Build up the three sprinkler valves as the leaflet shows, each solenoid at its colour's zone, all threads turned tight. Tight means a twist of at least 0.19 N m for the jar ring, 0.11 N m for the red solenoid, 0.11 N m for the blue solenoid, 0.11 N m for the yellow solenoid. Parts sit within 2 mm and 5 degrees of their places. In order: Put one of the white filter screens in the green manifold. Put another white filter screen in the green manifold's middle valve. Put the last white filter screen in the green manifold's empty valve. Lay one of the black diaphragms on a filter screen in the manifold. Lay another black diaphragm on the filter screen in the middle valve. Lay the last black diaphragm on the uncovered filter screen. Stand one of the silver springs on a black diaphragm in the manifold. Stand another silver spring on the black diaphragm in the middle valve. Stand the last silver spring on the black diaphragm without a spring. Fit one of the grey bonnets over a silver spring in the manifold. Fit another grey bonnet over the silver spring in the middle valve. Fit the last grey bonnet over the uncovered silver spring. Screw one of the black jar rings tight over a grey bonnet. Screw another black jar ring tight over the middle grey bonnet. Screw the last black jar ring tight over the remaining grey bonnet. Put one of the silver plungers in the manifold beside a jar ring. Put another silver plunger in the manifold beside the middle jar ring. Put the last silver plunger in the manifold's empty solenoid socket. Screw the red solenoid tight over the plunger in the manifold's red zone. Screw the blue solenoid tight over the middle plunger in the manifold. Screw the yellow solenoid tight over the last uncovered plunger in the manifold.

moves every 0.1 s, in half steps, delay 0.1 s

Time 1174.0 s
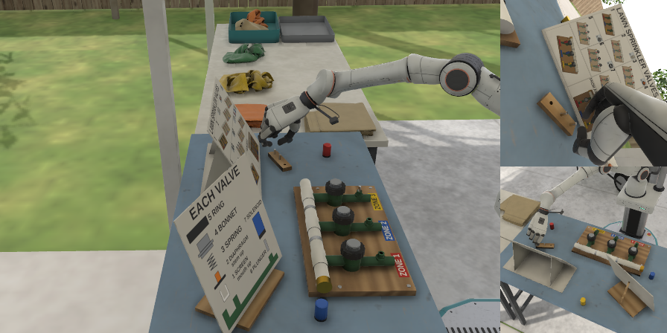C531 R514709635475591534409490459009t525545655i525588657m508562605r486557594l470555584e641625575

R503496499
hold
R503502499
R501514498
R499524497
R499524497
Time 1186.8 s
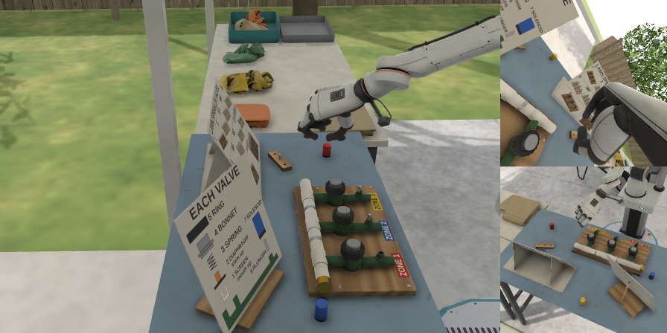C531 R543666567492591542401489504008t524546655i525588657m509562605r486557593l470555585e680577532

R438494595499488502500
R441510598499490502500
R447526599501488503500
R456540594500486504500
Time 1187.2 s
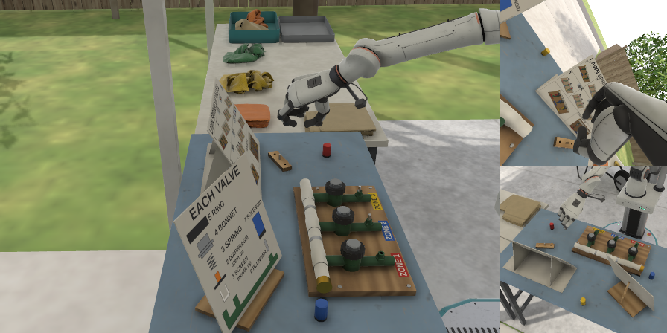C531 R529666587489591540401491495008t524546655i525588657m509562605r486557593l470555585e668583540

R465550589500486504500
R472558582501486503500
R479566577501486503500
R484572572500484504500
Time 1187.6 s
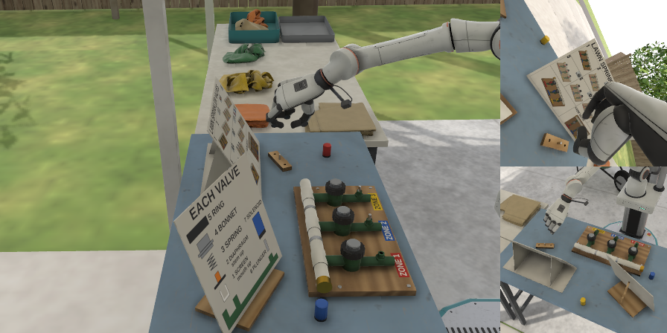C531 R522678606485591539402491485008t524546655i525588657m509562605r486557593l470555585e657592551

R486580571498484504500
R488582563499484502500
R491580553499486502500
R494572541501490503500
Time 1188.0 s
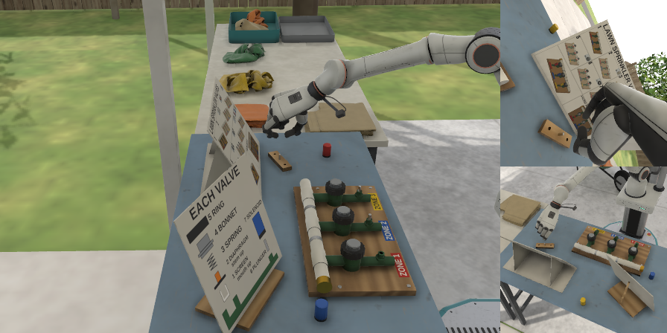C531 R519694620481591537404491473008t524546655i525588657m509562605r486557593l470555585e649604562

R497562530501492503500
R499548515
R502534505499498502500
R503518499
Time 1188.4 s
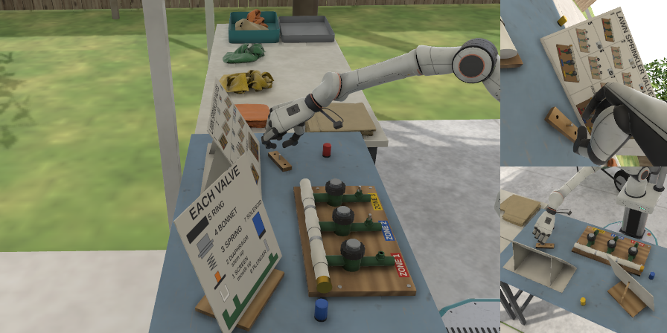C531 R518707626479591537406491468008t524546655i525588657m509562605r486557593l470555585e645612568

R501506498
hold
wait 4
R502496496
R503496495
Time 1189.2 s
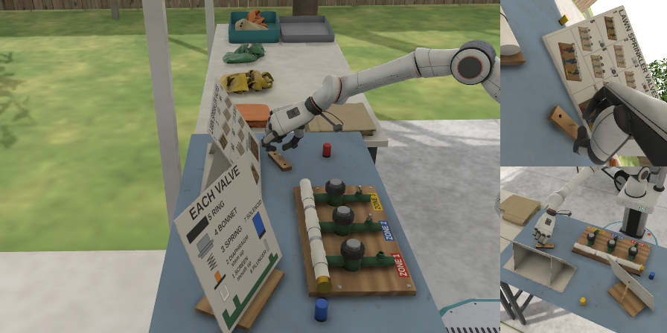C531 R518709626478591536406490468008t524546655i525588657m509562605r486557593l470555585e644614569

hold
hold
hold
R503510499
